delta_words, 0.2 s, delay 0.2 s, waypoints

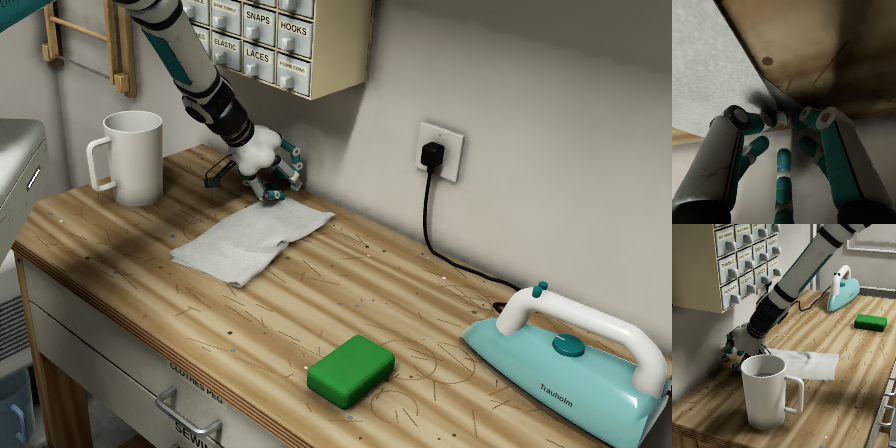R -59 646 1286, 51 78 36, 23 -53 82, 37, tips 0 -27 147, 25 -8 146, 16 22 147, -16 22 146, -26 -8 147. Camera 676, 3 49 87, 100 -7 0

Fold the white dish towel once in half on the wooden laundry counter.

R down 3 near 3 tipaway 0 close 16t500509497i490503496m494491496r506491496l511503495
